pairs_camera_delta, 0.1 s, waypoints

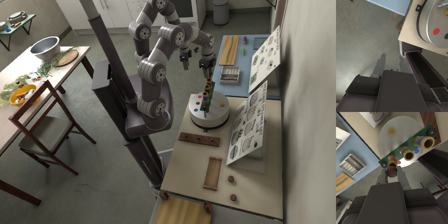R 238 -218 1232, 21 64 74, -67 64 -37, 29. L 126 -310 1430, 20 64 74, -17 77 -62, 36. Base. Camera 1116, -21 -64 -74

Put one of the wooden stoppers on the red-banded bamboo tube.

R: position x=+0 y=+7 z=+5 grip=-29 | L: position x=+0 y=+0 z=+0 rotation rx=+0.1 ry=+0.0 rz=+0.0 | base forward=+0 left=+0 turn_left=+0.0
